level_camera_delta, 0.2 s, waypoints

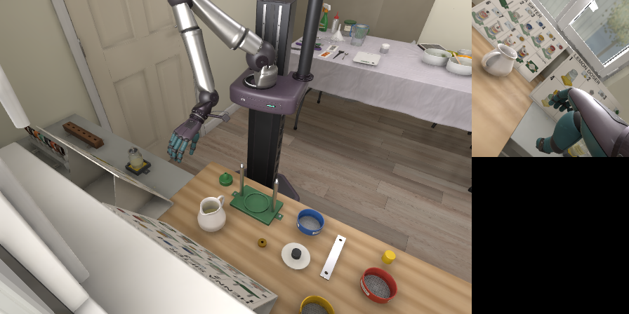R -191 664 769, -26 94 -24, -42 -33 -85, 70, tips 15 4 124, 21 89 125, 4 89 125, -13 89 122, -28 91 108. Base. Camera 771, 0 66 75, 100 0 0

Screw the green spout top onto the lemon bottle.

R538509493507476498499t500500500i500500500m500500500r500500500l499500500 B500500500
